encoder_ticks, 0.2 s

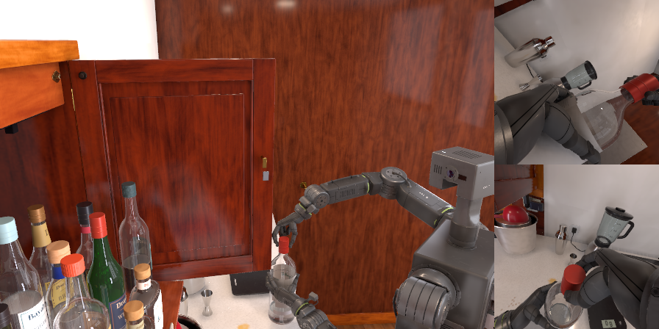R joints 108 20 -105 84 102 -42 47, 570 69 1215, -20 37 -91, 90 43 -2, 30, tips 13 20 104, 20 63 105, 5 61 104, -8 35 49, -18 34 43. L joints 0 0 -12 101 7 4 93, 567 80 1095, 61 -73 31, -76 -65 0, 81, tips 13 14 102, 18 -88 104, 4 -87 106, -10 -87 103, -24 -90 84. Torso joints 848. Camera -124 1041 1888, 63 -71 -31, -75 -67 0
3282,2275,855,3007,3211,1575,2585,30,13,20,104,20,63,105,5,61,104,-8,35,49,-18,34,43,2052,2043,1913,3193,2131,2089,3109,81,13,14,102,18,-88,104,4,-87,106,-10,-87,103,-24,-90,84,848

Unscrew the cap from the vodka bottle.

3137,2204,1050,2749,3439,1339,1986,15,14,33,101,19,54,104,5,56,103,-8,35,48,-18,35,42,2052,2045,1913,3194,2132,2088,3110,74,10,-21,106,17,-65,107,4,-79,107,-10,-80,104,-24,-89,85,848
